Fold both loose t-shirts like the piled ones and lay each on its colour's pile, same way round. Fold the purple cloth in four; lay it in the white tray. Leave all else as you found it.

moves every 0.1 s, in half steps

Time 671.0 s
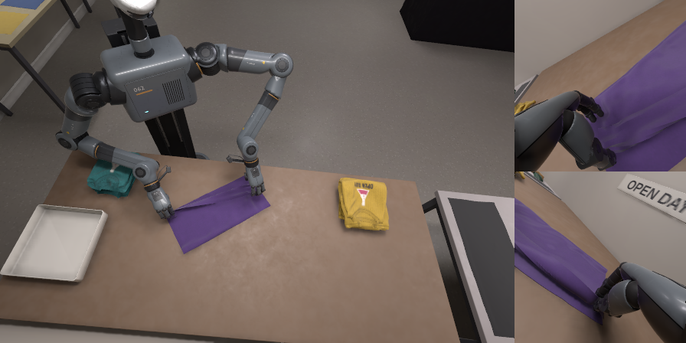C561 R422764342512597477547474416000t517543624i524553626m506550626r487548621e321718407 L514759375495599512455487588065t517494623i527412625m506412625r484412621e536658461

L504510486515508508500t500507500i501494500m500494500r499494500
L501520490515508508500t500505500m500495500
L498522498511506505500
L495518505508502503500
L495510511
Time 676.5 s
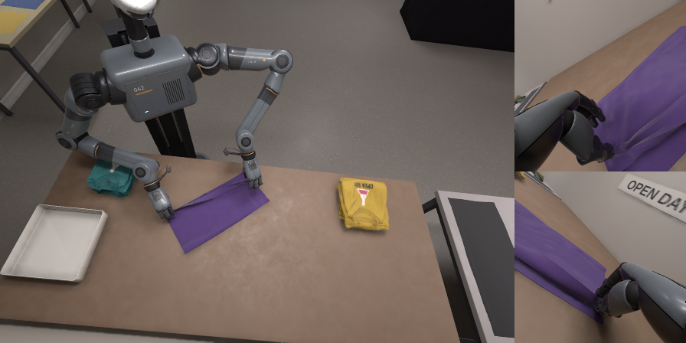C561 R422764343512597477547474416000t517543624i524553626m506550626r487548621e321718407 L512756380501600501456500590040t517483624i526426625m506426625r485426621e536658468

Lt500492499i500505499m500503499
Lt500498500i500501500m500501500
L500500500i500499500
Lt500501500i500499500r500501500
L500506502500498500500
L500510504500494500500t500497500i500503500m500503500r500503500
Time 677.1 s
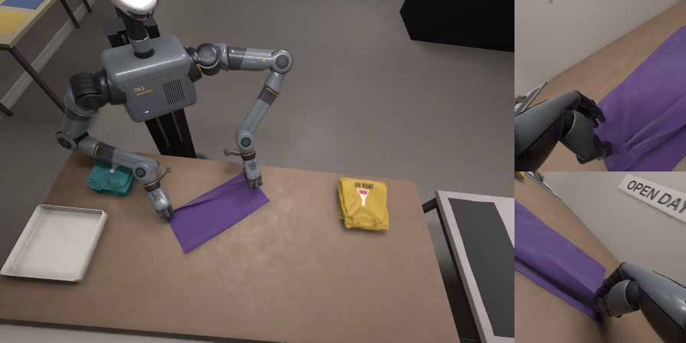C561 R422764343512597477547474416000t517543624i524553626m506550626r487548621e321718407 L512757380501600500455500589034t517479624i526428625m506428625r485427621e536659468

L499516506500492500500t500496500i500502500m500501500r500503500
L499520506500490500500t500489498i500505499m500503499r500504500
L502520504500490500500t500497500i500503500m500503500
L502520502500492500500t500494499i500504500m500503500r500502500
L500520502500494500500t500503501i500500501
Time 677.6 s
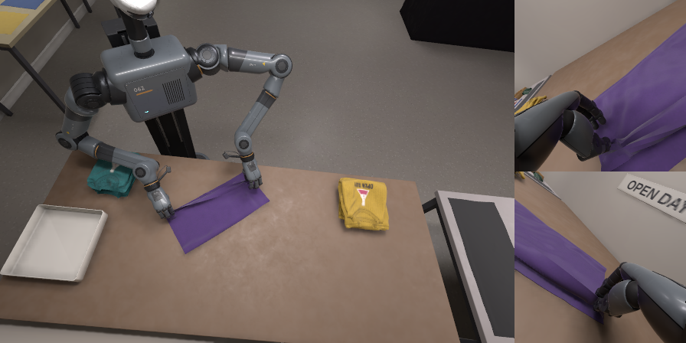C561 R422764343512597477547474416000t517543624i524553626m506550626r487548621e321718407 L512762381501600501448500585023t517472623i525433624m506432624r486432621e536663466

L500518502500496500500t500498500i500501500
L500518502500496500500t500503501i500499500
L500516502
L500512500500498500500
L500510500
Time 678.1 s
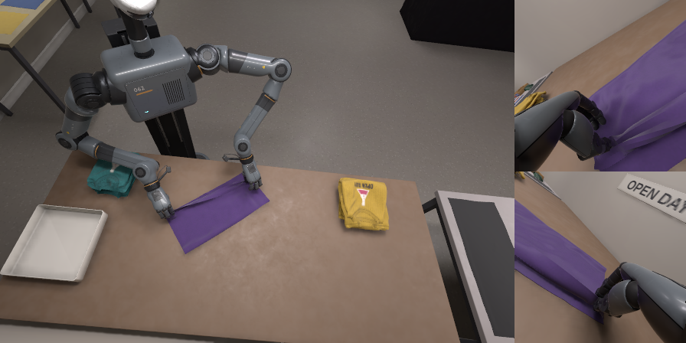C561 R422764343512597477547474416000t517543624i524553626m506550626r487548621e321718407 L513766381501600501445500584024t517473624i525433625m506433624r486432621e536666465

L500506500500498500500
hold
hold
hold
L500502500
L500504500t499503499i500498500m500498500r500498500
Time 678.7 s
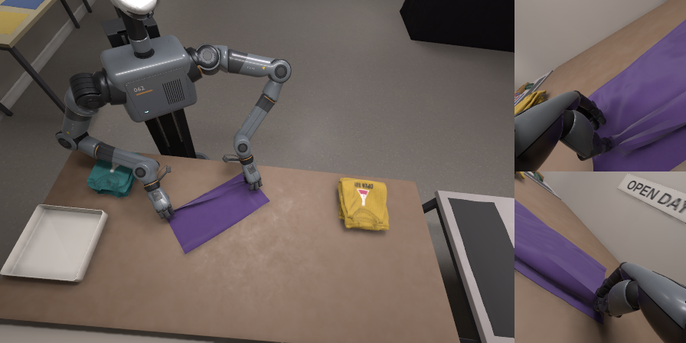C561 R422764343512597477547474416000t517543624i524553626m506550626r487548621e321718407 L513767381501600501445500583024t517473624i525432625m506432624r486432621e536667465

hold
L500502502t500504500i500498500m500498500r500498500
L498502504500502500500t500506500i500497500m500497500r500497500
L497502506t500507500i500496500m500496500r500497500
L497502506t500508500i500495500m500495500r500496500
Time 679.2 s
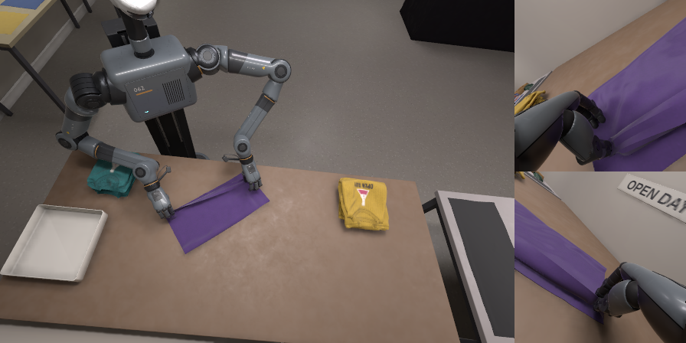C561 R422764343512597477547474416000t517543624i524553626m506550626r487548621e321718407 L512767382501600501446500584034t517479623i526428624m506428624r485428621e536667465

L497502506t500507500i500495500m500495500
L495502505502502502500t500508500i501494500m500495500r500496500
L495502505t500508500i501494500m500495500
L497502506t500508501i501493500m500494501r500496500
L497502506t500507501i501493500m500494501r500496500
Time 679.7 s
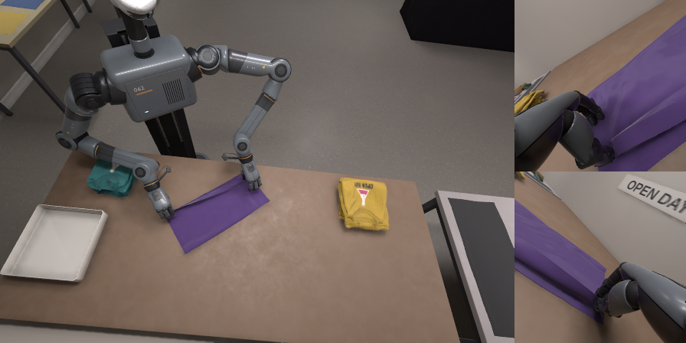C561 R422764343512597477547474416000t517543624i524553626m506550626r487548621e321718407 L511767384500600501446499584052t517489623i527420624m506421624r485422621e536666466

L497502506t500506501i501493500m500494501r500496500
L497502506t500501500i501494500m500492500r500495500
L500502504500502500500t500498500i500499500m500493500
L500502504t500499500i500499500m500492500r500495500
L500502504i500501500m500494500
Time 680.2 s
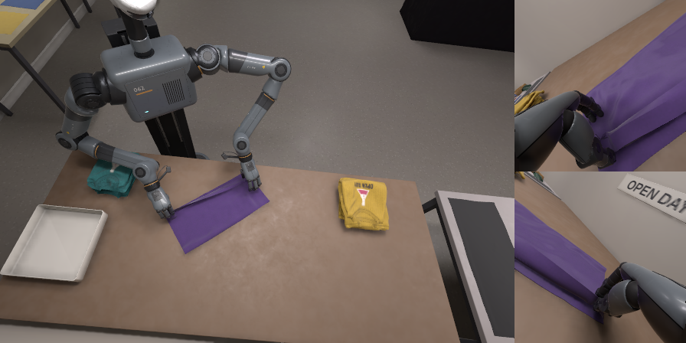C561 R422764343512597477547474416000t517543624i524553626m506550626r487548621e321718407 L511767385500600501447499585061t517491624i527414624m506413624r484416621e536666467

L497502506t500503500i500498500m500493500r500496500
L497502506502500502500
L498500504t500503500i500497501m500495501r500497500
L498502504502502500500t500503500i500497500m500495501r500497500
L498502504m500497501e501494494
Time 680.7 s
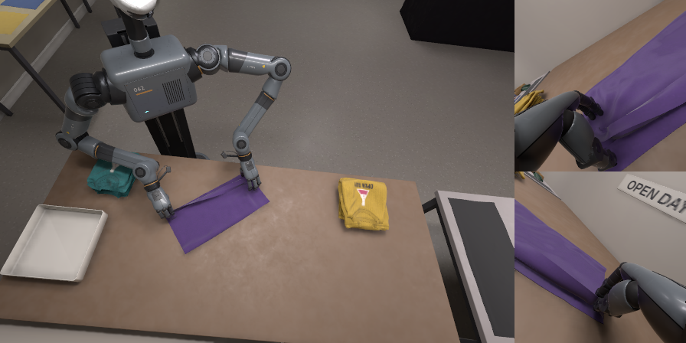C561 R422764343512597477547474416000t517543624i524553626m506550626r487548621e321718407 L510767386500600502448499585070t516495624i527410625m506407624r484411621e536666468

hold
Lm500500501
Lm500501500
Lm500501500
Lm500502500
Lm500503500
L500500500i500502500r500501500
L500490500t500498500i500503500m500501500r500504500
L500478500500500500500t501492500i500505500m500502500r500505500
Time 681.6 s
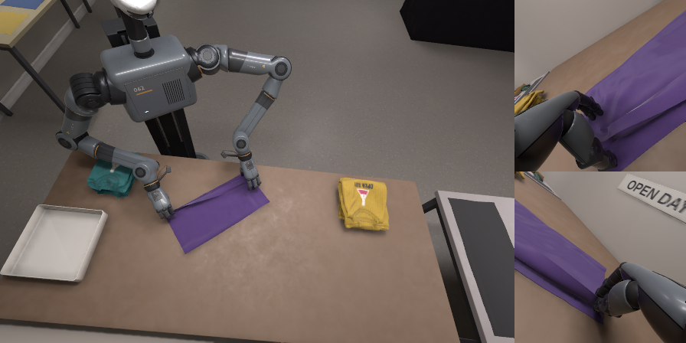C561 R422764343512597477547474416000t517543624i524553626m506550626r487548621e321718407 L510767386500600502448498585069t516496624i527411624m506408624r484412621e536665467

L500468498498500500500t500498500i500502500m500505500r500501500
L502468496498500500500t500495500i500505500m500503500r500504500
L503478494498500498500t500499500i500503500r500502500
L503490492t500496500i500505500m500505500r500504500
L505496493498500500500r500503500
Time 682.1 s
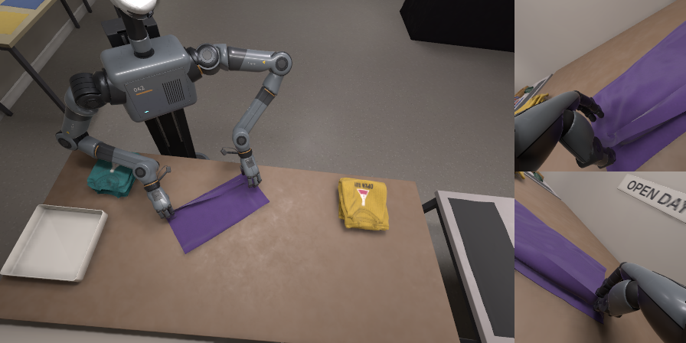C561 R422764343512597477547474416000t517543624i524553626m506550626r487548621e321718407 L510760385501600500448500585058t517490624i527417624m506413624r484417621e536661469

L505498491t500496500i500505500m500505500r500505500
L505498491t500496500m500505500
L505498491t500496500i500505500m500505500r500505500
L505500491498500498500t500497500m500505500r500504500
L505500489t500496500i500505500m500505500r500505500
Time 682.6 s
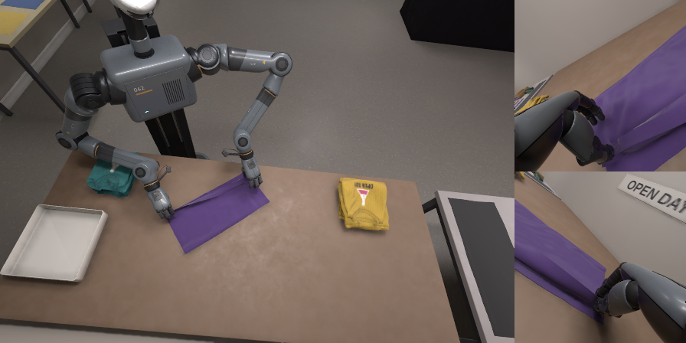C561 R422764343512597477547474416000t517543624i524553626m506550626r487548621e321718407 L512760383501600499448501585045t517484624i526424624m506421625r485423621e536662468

L507500489t500496500m500505500r500504500
L507500489t500496500i500504500m500505500r500506500
L505500491498500500500t500496500i500504500m500505500
L505502491t500496500i500504500m500505500r500504500
L505514493t500495500i500504500m500505500
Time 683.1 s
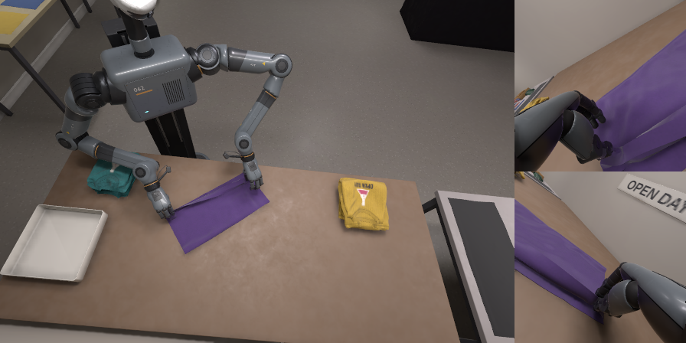C561 R422764343512597477547474416000t517543624i524553626m506550626r487548621e321718407 L514760380502600498448503585032t517478624i526430624m506429624r485431621e536662467

L505524493t500498500i500501500m500501500
L502524496t500491498i500504499m500502499r500501500
L500520498t500498500i500501500m500501500
L500518500t500495499i500502500m500502500e499508490
L498516500t501491498i500504499m500503499
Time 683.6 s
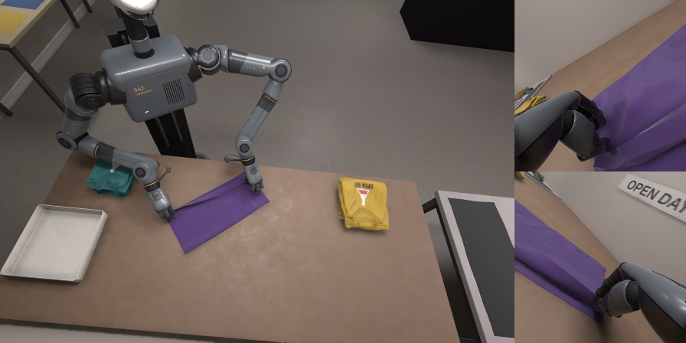C561 R422764343512597477547474416000t517543624i524553626m506550626r487548621e321718407 L514766379502600498448503585023t517472623i525433624m506432624r486432621e536666464

L498512500t500502500i500499500m500500501
L502508500m500499501
L502504500i500497501
L500504502t499505501
Lt499505501m500498500
L500504502500500500500
Lt499506501
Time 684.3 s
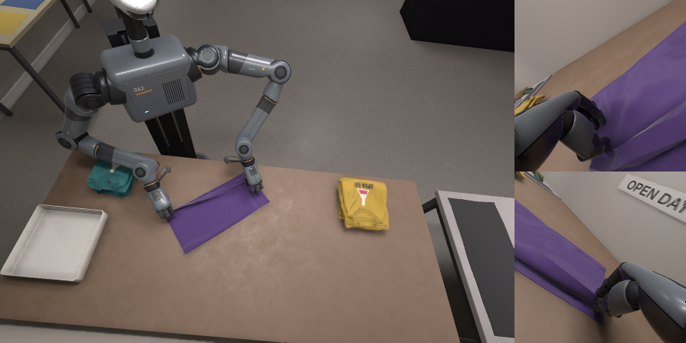C561 R422764343512597477547474416000t517543624i524553626m506550626r487548621e321718407 L514768378502600498448503585023t517472623i525433624m506433624r486432621e536667464

Lt499506501
L500504504t500508501i500497500m500498500r500498500
L499504506t500508501
L497506506t500509501i500497500m500497500r500497500
L497506508t500508501i500498500m500497500r500497500
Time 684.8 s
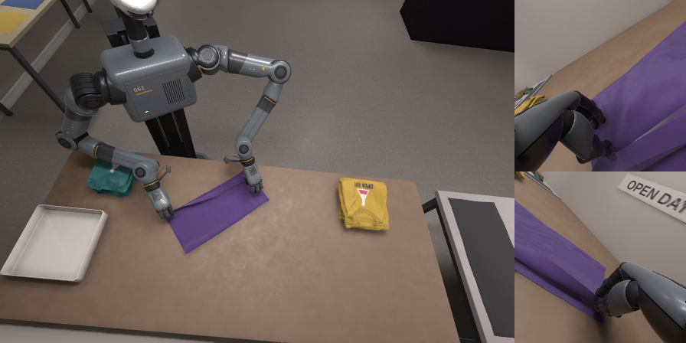C561 R422764343512597477547474416000t517543624i524553626m506550626r487548621e321718407 L514767379502600498448503585031t517478623i526430625m506430624r485430621e536667464

L497506508t500509501i500497500m500497500r500497500
L497506508t500509501i500497500m500497500r500497500
L497506508i500497500r500497500
L497506508t500508500i500497500m500497500r500496500
L497508508t500507500i500497500m500497500
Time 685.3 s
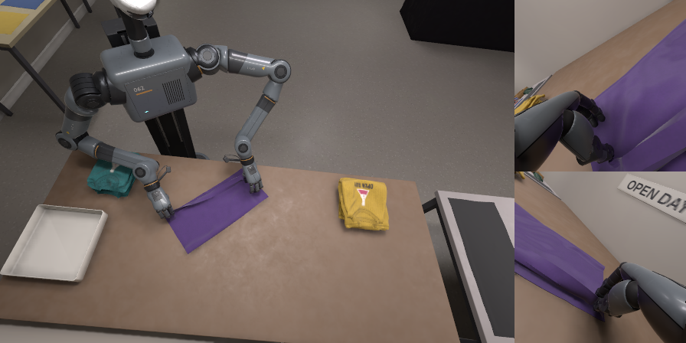C561 R422764343512597477547474416000t517543624i524553626m506550626r487548621e321718407 L513767380502600498448503585042t517484624i526426625m506426624r485425621e536667465

L497508508t500508499i500496500m500496500r500496500
L497506508m500497500
L497506508t500507499i500496500m500496500r500496500
L497506508t500506500i500496500m500496500r500496500
L497506508t501506500i500496500m500496500r500496500
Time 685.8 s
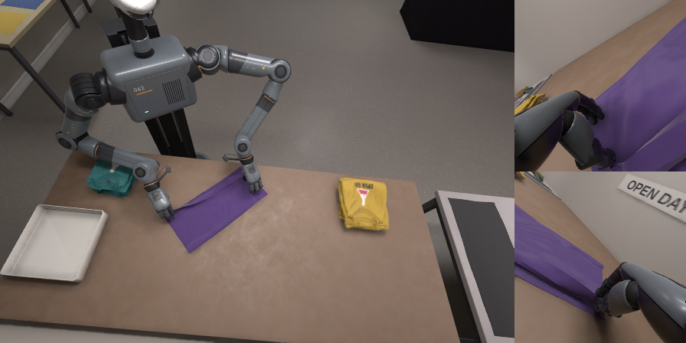C561 R422764343512597477547474416000t517543624i524553626m506550626r487548621e321718407 L513768381502600498448503585056t516491623i527419625m506419624r484419621e536667465

L497504508t501506500i500497500m500496500r500497500
L495506507t501506500i500497500m500496500r500497500
L495506505500500500500t500505500i500496500r500497500
L497504506t500505500i500496500m500497500r500496500
L497504508t500505500i500496500m500496500r500496500
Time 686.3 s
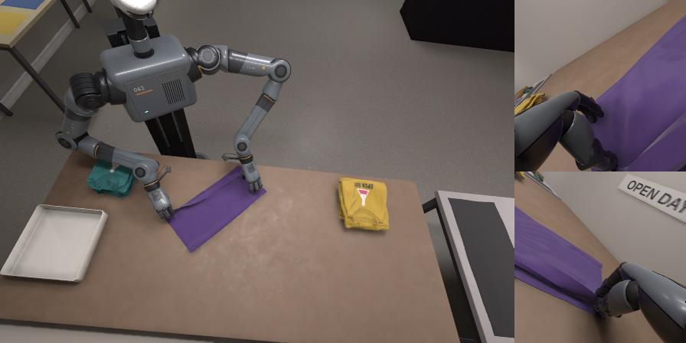C561 R422764343512597477547474416000t517543624i524553626m506550626r487548621e321718407 L512768382502600498448502585066t517497623i527414625m506415624r484414621e536667466

L497504508t500505500i500497500m500496500r500496500
L497504506t500503500m500497500
hold
Lt500499500i500499500
hold
L500504504t500498500
hold
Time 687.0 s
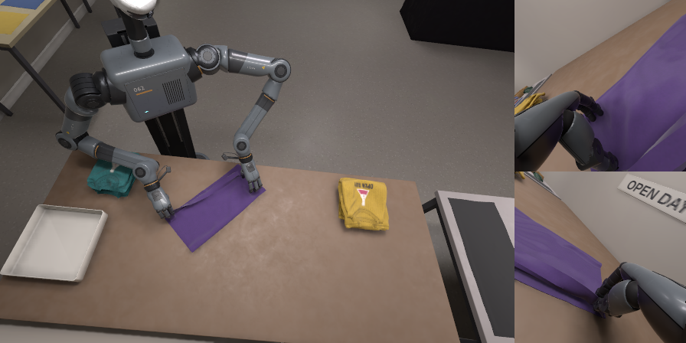C561 R422764343512597477547474416000t517543624i524553626m506550626r487548621e321718407 L511768383502600498448502585071t517499623i527411625m506411624r484411621e536667467

L500504502t500497501
hold
Lt500497501
L502504496500502500500t500498500i500501500r500502500
L507504489500504500500t500494500i500503500m500502500r501506500
L511504479500506500500t501488500i500506500m500503500
L511504473498508498500t501484500i499508500m500505500r500504500
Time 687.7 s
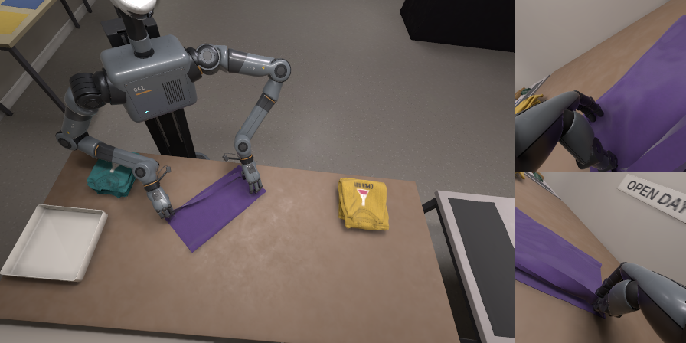C561 R422764343512597477547474416000t517543624i524553626m506550626r487548621e321718407 L512768381501600499450502587065t516495624i527414625m506413624r484416621e536667465

L511504471498510498500t501489500r500504500
L513506471498510500500i500504500m500504500r500506500e500498482
L513506471498510500500i500503500m500504500r501507500
L511506471500508500500t500498500m500504500r501506500
L511506471500508500500m500503500
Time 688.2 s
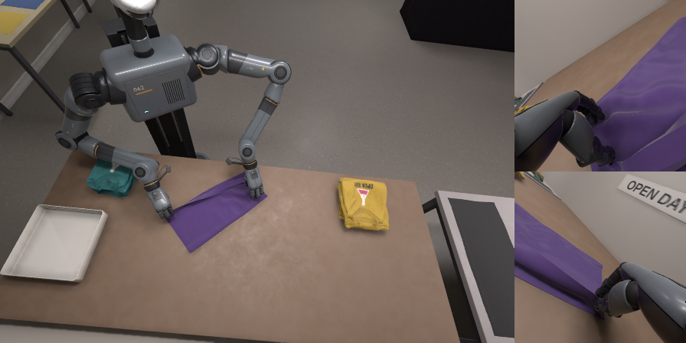C561 R422764343512597477547474416000t517543624i524553626m506550626r487548621e321718407 L515767373501600499458502591051t517488624i526422625m506419624r485424621e536666461

L512506469498510500500t500498500m500502500r500503500
L510506467498510500500
L510506465498508498500t500498500
L510506465498508498500
L508506467498510500500
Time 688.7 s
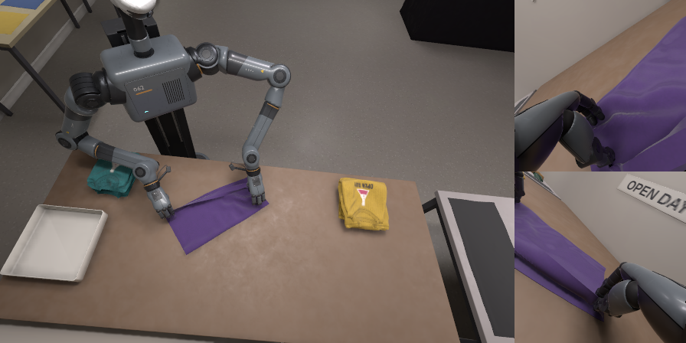C561 R422764343512597477547474416000t517543624i524553626m506550626r487548621e321718407 L518767364502600499465502594051t516489624i526422625m506421624r485427621e535666455

L507506479t501498500
L503502488498504500500
L502494496
L500484498498502500500
L500472500t501500500i500498500m500498500r500497500
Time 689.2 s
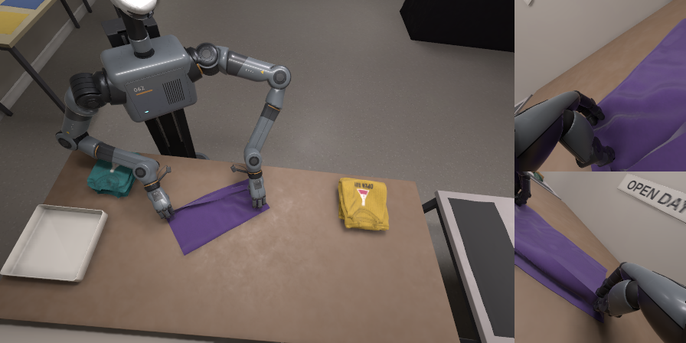C561 R422764342512597477547474416000t517543624i524553626m506550626r487548621e321718407 L518766361501600498469502595050t517488624i526422625m506421624r485427621e535666454

L500464500i500497500r499494500e504468504
L500466500t500504500i501494500m500494500r499489500
L498472500
L500484500i500496500
hold
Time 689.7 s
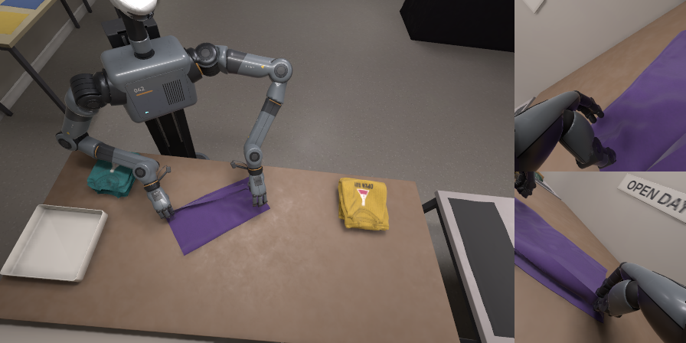C561 R422764342512597477547474416000t517543624i524553626m506550626r487548621e321719407 L518758361501600498469503595059t517491624i527416625m506415624r484416621e536660455

hold
hold
hold
R500494498 L493498507502498500500i500501500
R502486496500498500500 L486496514506496501500t500499500i500501500r500501500
R505478493 L479494522508494503500t500494500i500502500m500501500
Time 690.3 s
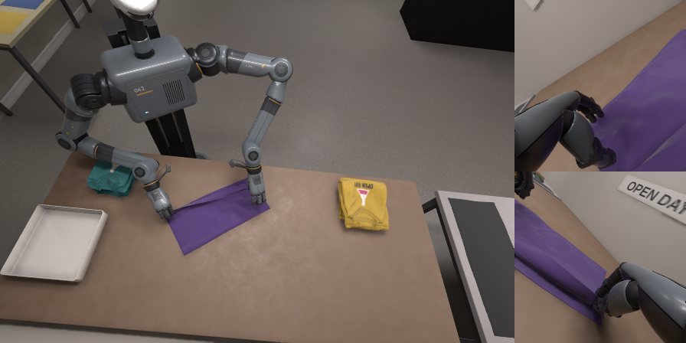C561 R423762342512597478548474416000t517543624i524553626m506550626r487548621e321718406 L516758363501600500467500594059t517491624i527416625m506415624r484416621e536659455

R505472491502496500500 L475492525508492503500t500498500i500502500m500502500r500502500
R507470489e499488474 L475494523510490503500t500496500i500503500
R510470487502496502500e503490472 L478496518510490503500t500501500i500501500
R512472485502496502500e505496474 L479498512508492503500
R512472485e507500473 L483500510506494503500
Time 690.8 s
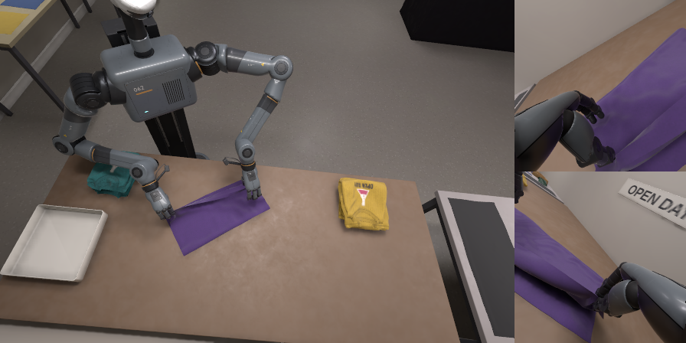C561 R425755338512597479551476417000t516543624i524553626m506550626r487548621e322717400 L510757369497600507459492591055t517489624i527418625m506417624r484417621e536656455

R512470483502498500500e509498471 L485500508506496503500
R514470484502496500500 L487500507506496503500
R514470482502496502500 L489500505506496501500
R516472480502498502500 L492500503506498503500
R514476482 L494500501504498502500
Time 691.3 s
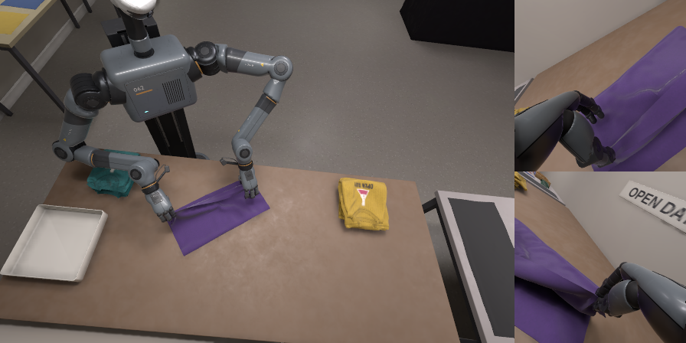C561 R429747334512598481553478418000t517543624i524553626m506550626r487548621e325716392 L507757370495599512457487589055t517489624i527418625m506417624r484417621e536656453

R512484487502500500500 L498500500502498500500
R507492495 L500500500502498500500
hold
hold
hold
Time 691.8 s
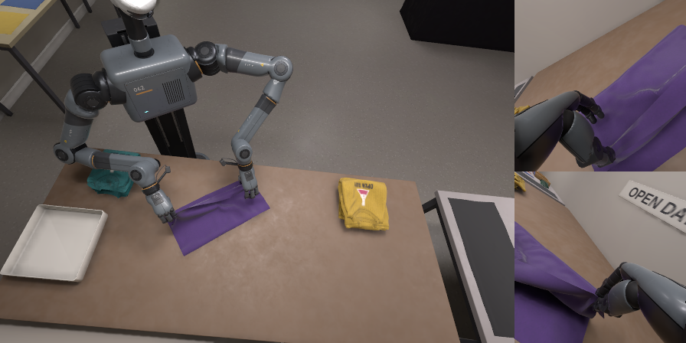C561 R430746333511598482553479418000t517543624i524553626m506550626r487548621e327717390 L507757370494599513456486588055t517489624i527418625m506417624r484417621e536656452

hold
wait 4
R496504504 L490498499500504500500t500501500i500498500m500499500r500499500
R493510507 L478496495502508500500t500503500i500497500m500498500r500497500
R488518513 L467494492504514500500t500504500i500497500m500497500
R486522514498502498500 L459496489504518502500t500503500i500498500
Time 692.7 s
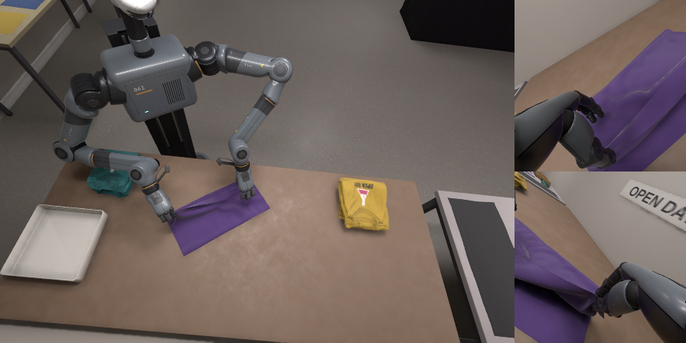C561 R428748334511598482553479418000t517543624i524553626m506550626r487548621e325717392 L502756369495599515463484591060t517492624i527415625m506415624r484415621e535655450

R486524516 L455496487504520502500t500504500i500496500m500496500r500497500
R488524517498502498500 L457496489504518500500i500497500m500497500
R488524515498502500500 L457496489504518500500t500504500i500496500m500496500r500495500e494492469
R488522515498502500500 L455496489504518502500r500497500e490494467
R488520513498502498500 L457498487504518502500t500504500i500496500m500496500r500496500e490494467
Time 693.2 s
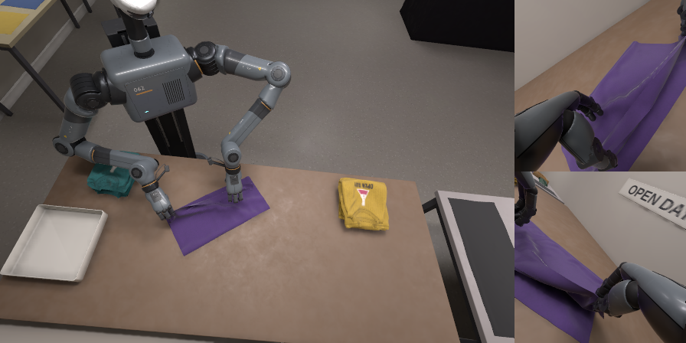C561 R425754339512597480551477417000t517543624i524553626m506550626r487548621e322717399 L490755366496598520479480596070t517496624i527410625m506410624r484410621e533655442

R490520513498502498500 L455498487504518500500
R490520513 L455500489504518500500t500504500i500496500m500496500r500496500
R493520511498502500500 L455500487504516500500
R493518509 L455500487504516500500t500504500i500496500m500497500r500496499
R495518509498500498500 L453500486504516500500m500497500
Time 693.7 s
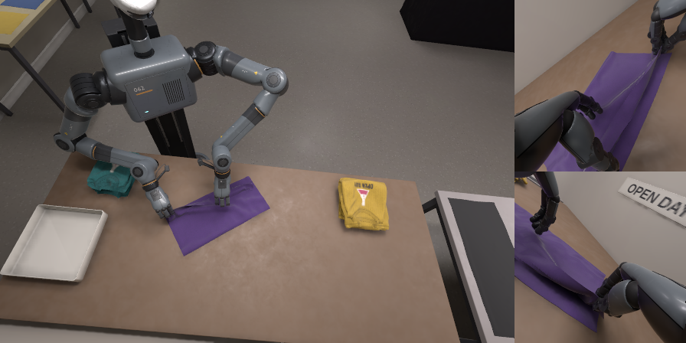C561 R423759341513597478550475417000t517543624i524553626m506550626r487548621e321717404 L478755362500597524495476597081t516502624i528404625m506405624r483404621e529655433

R493518511496500498500 L453500486502516500500t500503500i500497500m500497500r500497500
R491518511e494496515 L455500491502514500500t500503500i500497500m500497500r500497500
R490518513498502498500e494496515 L458504495504514500500m500497500
R490520513498504498500 L460508497502514500500t501502500i500498500r500498500
R490518513496504498500 L468510500500510502500
